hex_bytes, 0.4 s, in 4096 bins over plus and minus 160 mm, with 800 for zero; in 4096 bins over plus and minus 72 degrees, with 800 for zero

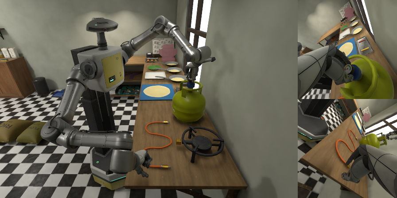R -28 642 457, 40 91 -4, 11 0 99, 17, tips 15 27 134, 16 74 136, 7 47 80, -11 44 71. L 291 401 994, 0 100 1, 27 1 -96, 33, tips 14 -25 134, 26 -74 136, 7 -74 136, -11 -44 71. Base. Camera 732, -1 49 87, 100 3 0

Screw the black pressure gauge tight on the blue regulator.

800800800800800800D608008008008008008008008008008008008007F87F9800803800C2FDD684E5846E47DA91478E7EF8FE7718008027DE800800800
